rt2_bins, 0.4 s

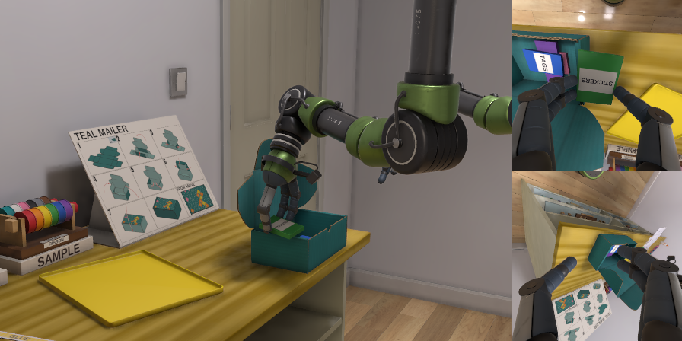R 527 -153 156, -16 66 -73, -75 40 53, 59, tips 0 -39 146, 12 38 147, -12 38 147. L 428 256 117, 17 -4 -98, -41 90 -11, 52, tips 0 33 145, 12 -35 147, -12 -36 147. Base. Camera -614 987 478, 82 -54 -20, -55 -84 1

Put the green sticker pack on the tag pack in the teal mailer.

0 128 128 128 128 128 128 134 128 128 128 128 128 128 128 128 128 164 74 110 135 138 128 181 128 128 128 128 128 128 128 128 128 128 128 128
